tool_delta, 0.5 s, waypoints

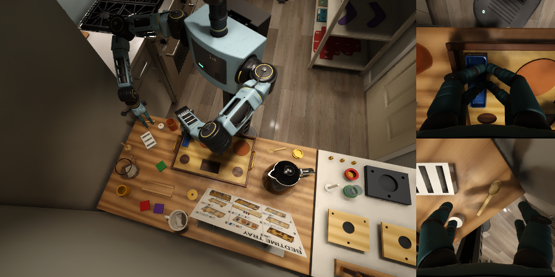R -465 965 568, 0 100 0, -56 0 83, 110, tips 19 -63 131, 19 63 131, -19 64 131, -19 -63 131. L -189 1006 463, 0 100 0, 97 0 -26, 0, tips 19 8 131, 19 -7 131, -19 -6 130, -19 8 131. Base. Camera 1035, -8 92 39, 100 9 0

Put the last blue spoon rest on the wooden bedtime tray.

R500500500500500500499t500500500i500500500m500500500r500500500 L500501499500501500513t500507500i500493500m500490500r500506500 B500500500
